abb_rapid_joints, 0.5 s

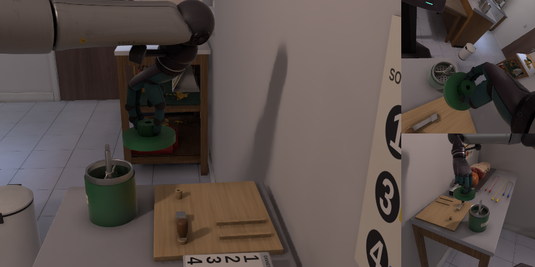R joints 29 66 69 59 -23 96 -106, 580 67 203, 1 0 -100, -65 76 -1, 33, tips 15 22 124, 24 70 125, 6 71 125, -10 42 57, -22 42 52. Torso joints 717. Camera 573 -767 515, 12 92 -37, 99 -13 0
MoveAbsJ [28.7,65.7,68.8,58.5,-23.1,95.8,-105.9], vmax, fine, tool0;
g_MoveTo 33.4;
Set_thumb [14.7,21.8,124.1];
Set_index [23.9,69.6,125.3];
Set_middle [6.0,70.8,125.2];
Set_ring [-9.7,41.8,56.6];
Set_little [-21.8,41.8,51.6];
Set_torso [716.6];

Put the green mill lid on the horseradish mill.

MoveAbsJ [25.6,61.7,70.0,71.6,-32.7,110.6,-138.3], vmax, fine, tool0;
g_MoveTo 18.9;
Set_thumb [17.7,51.7,114.2];
Set_index [21.7,53.1,120.4];
Set_middle [5.9,54.9,119.9];
Set_ring [-10.2,42.3,56.1];
Set_little [-21.5,41.8,51.5];
